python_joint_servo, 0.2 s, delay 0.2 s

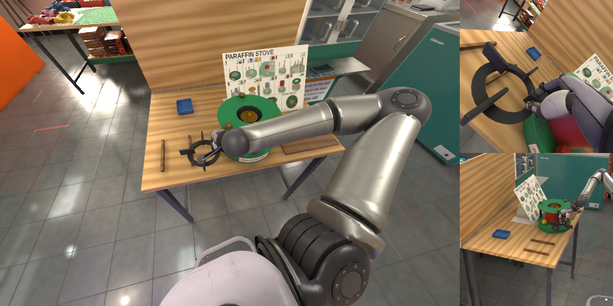R joints 132 57 47 139 -127 -62 99, 440 -106 117, 12 11 -99, 99 -9 11, 0, tips 15 34 103, 20 47 105, 5 44 104, -8 36 47. Torso joints 707. Base. Head -22 55. Camera 118 -29 561, 53 -21 -82, -38 -93 0
arm.servo_j([2.312, 0.992, 0.823, 2.430, -2.213, -1.080, 1.733])
arm.gripper.move(0.000)
arm.move_thumb(0.015, 0.034, 0.103)
arm.move_index(0.020, 0.047, 0.105)
arm.move_middle(0.005, 0.044, 0.104)
arm.move_ring(-0.008, 0.036, 0.047)
torso.move(0.707)
base.move(0.000, 0.000, 0.000)
head.move(-0.386, 0.961)

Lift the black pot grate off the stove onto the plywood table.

arm.servo_j([2.012, 0.930, 0.751, 2.386, -2.613, -1.064, 1.966])
arm.move_thumb(0.019, 0.075, 0.070)
arm.move_index(0.014, 0.021, 0.088)
arm.move_middle(0.003, 0.023, 0.090)
arm.move_ring(-0.008, 0.035, 0.047)
torso.move(0.708)
head.move(-0.384, 0.961)
